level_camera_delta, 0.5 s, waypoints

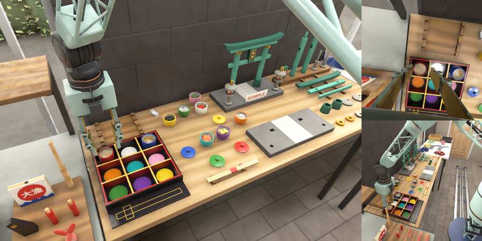R -241 585 549, 0 100 0, 90 0 43, 63. Base. Camera 1468, 1 66 75, 100 -1 0

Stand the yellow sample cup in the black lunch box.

R639498630500521500509 B500500500
